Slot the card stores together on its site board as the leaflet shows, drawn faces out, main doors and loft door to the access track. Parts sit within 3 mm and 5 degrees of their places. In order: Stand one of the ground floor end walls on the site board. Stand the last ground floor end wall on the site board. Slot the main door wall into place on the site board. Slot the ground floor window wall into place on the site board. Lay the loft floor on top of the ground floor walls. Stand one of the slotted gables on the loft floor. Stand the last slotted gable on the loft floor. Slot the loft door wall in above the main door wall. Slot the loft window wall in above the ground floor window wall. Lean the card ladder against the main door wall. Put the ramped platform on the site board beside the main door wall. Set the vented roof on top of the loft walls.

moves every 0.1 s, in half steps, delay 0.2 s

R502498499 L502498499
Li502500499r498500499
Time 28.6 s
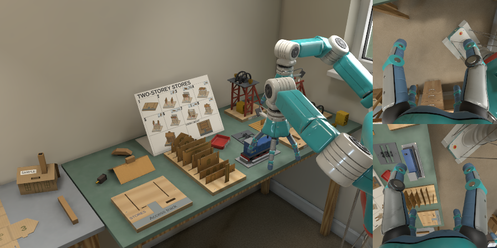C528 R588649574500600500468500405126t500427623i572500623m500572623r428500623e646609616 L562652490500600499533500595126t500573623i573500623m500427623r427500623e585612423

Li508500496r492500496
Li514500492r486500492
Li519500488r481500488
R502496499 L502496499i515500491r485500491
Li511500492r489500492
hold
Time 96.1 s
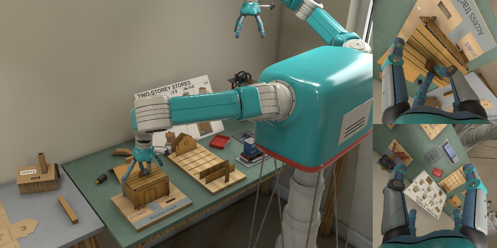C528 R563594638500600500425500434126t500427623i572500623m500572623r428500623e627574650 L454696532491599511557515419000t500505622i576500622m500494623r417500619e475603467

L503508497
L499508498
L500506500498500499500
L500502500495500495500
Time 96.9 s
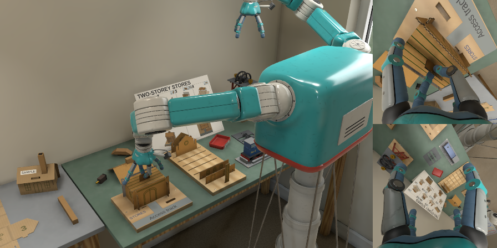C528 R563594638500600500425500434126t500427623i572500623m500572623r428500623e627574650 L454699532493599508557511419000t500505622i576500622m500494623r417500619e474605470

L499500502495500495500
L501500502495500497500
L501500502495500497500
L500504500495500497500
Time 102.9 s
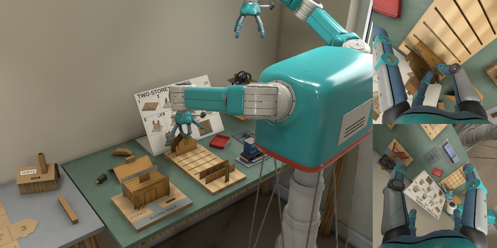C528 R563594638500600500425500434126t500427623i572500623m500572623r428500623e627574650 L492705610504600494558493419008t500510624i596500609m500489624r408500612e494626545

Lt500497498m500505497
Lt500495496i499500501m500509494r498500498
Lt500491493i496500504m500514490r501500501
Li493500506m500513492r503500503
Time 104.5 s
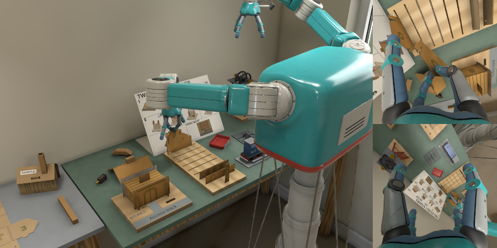C528 R563594638500600500425500434126t500427623i572500623m500572623r428500623e627574650 L480683590504600498585496448000t500506623i582500619m500494623r415500617e475610518

L439454394501446502500
L438468390499446502500i498500501e501464401
L436482389499446502500
L434494389501446502500
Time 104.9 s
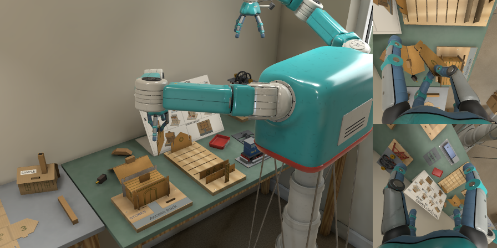C528 R563594638500600500425500434126t500427623i572500623m500572623r428500623e626574650 L466670565503600500599497490000t500506623i580500620m500494623r415500617e471601495

L436510389500446500500
L436520391499446502500
L443528401499452502500
L454528421499462502500
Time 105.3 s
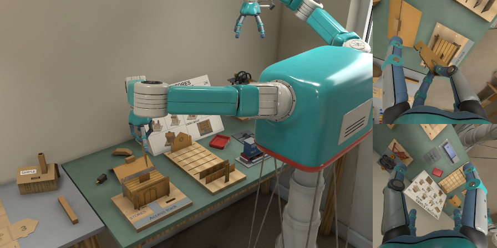C528 R563594638500600500425500434126t500427623i572500623m500572623r428500623e627574650 L452669542501600501595499530000t500506623i579500621m500494623r415500617e473596475

L472528447499474502500
L487526474500488500500
L496518491500496500500
L499506498
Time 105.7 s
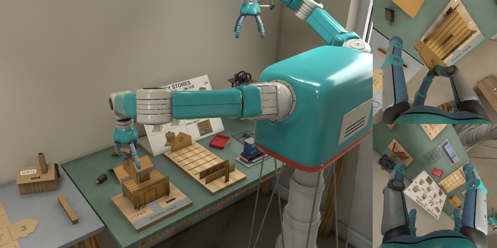C528 R563594638500600500425500434126t500427623i572500623m500572623r428500623e627574650 L442675525499600500583501556000t500506623i579500621m500494623r415500617e476596466

L502500499
L502498499
hold
hold
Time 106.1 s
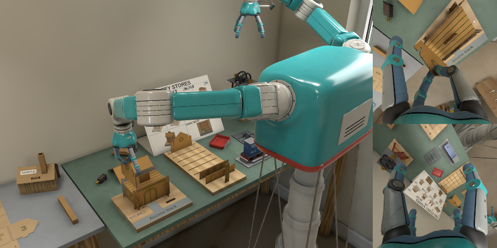C528 R563594638500600500425500434126t500427623i572500623m500572623r428500623e627574650 L441678524499600500581501558000t500506623i579500621m500494623r415500617e476597465

L502500499
L502504499
L502506499498500501500
L501508498
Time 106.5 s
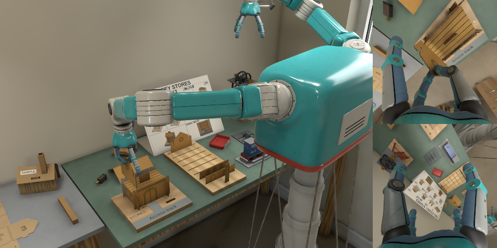C528 R563594638500600500425500434126t500427623i572500623m500572623r428500623e627574650 L441678524499600500582501558000t500506623i579500621m500494623r415500617e476598466

L502508499498500501500
L502508499
L501506498
L501508498
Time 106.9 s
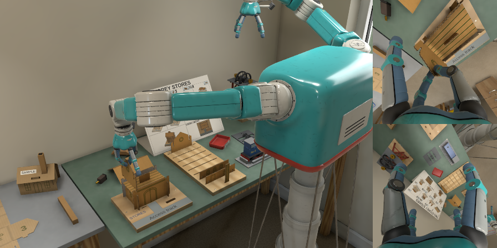C528 R563594638500600500425500434126t500427623i572500623m500572623r428500623e627574650 L441680524499600499582501558000t500506623i579500621m500494623r415500617e475599466

L502508499
L500508500
L500506500
L500508500
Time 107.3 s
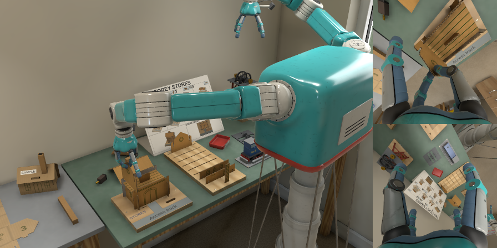C528 R563594638500600500425500434126t500427623i572500623m500572623r428500623e627574650 L442682524499600499582502558000t500506623i579500621m500494623r415500617e475599467

L501508498
L501508498
L501504498
hold
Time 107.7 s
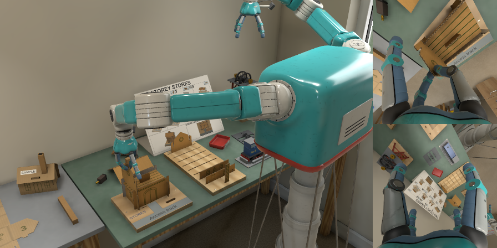C528 R563594638500600500425500434126t500427623i572500623m500572623r428500623e627574650 L441685524499600499582502558000t500506623i579500621m500494623r415500617e475601468

hold
Lt500495498m500506497
Lt500499500m500501500
L500496500t500502500m500499500
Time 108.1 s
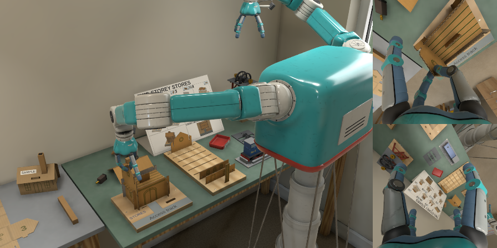C528 R563594638500600500425500434126t500427623i572500623m500572623r428500623e627574650 L441685524499600499582502558000t500506623i579500621m500494623r415500617e475601468

L500490500t500503500m500497500
L501474498t500504499m500496499
L502452501500502500500t500508500i505500497m500491500r497500498
L511438518500512500500t500508500i510500494m500491500r495500496e502476501
